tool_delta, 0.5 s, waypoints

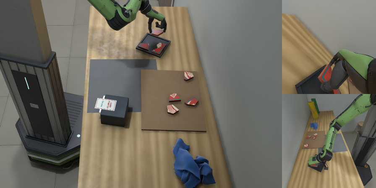R 160 1159 1437, 11 96 -24, 99 -11 3, 41, tips 15 7 125, 15 83 125, 6 44 69, -10 41 61. Base. Camera 1231, 4 77 64, 100 -6 0

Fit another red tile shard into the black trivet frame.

R516475517518497525485t500504500i500496500m500500500r500500501 B500500500
